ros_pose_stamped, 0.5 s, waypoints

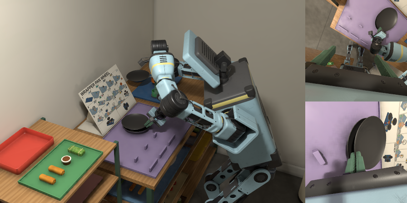R 504 -118 877, 60 -22 -77, 72 -26 64, 4. L 425 76 1266, 0 0 -100, 0 -100 0, 110. Base. Camera 286 1674 2193, 9 -84 -54, -99 -10 0
right_pose: {position: {x: 0.5042, y: -0.1179, z: 0.8771}, orientation: {x: 0.770, y: 0.538, z: 0.195, w: 0.280}}
right_gripper: {position: 0.0037}
left_pose: {position: {x: 0.4251, y: 0.0762, z: 1.2663}, orientation: {x: 1.000, y: 0.000, z: 0.002, w: 0.001}}
left_gripper: {position: 0.1100}
base: {forward: 0.0000, left: 0.0000, turn_left: 0.000}

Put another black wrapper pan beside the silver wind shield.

right_pose: {position: {x: 0.5006, y: -0.1462, z: 0.9120}, orientation: {x: 0.783, y: 0.520, z: 0.185, w: 0.286}}
right_gripper: {position: 0.0000}
left_pose: {position: {x: 0.4249, y: 0.0764, z: 1.2660}, orientation: {x: 1.000, y: 0.000, z: 0.002, w: 0.001}}
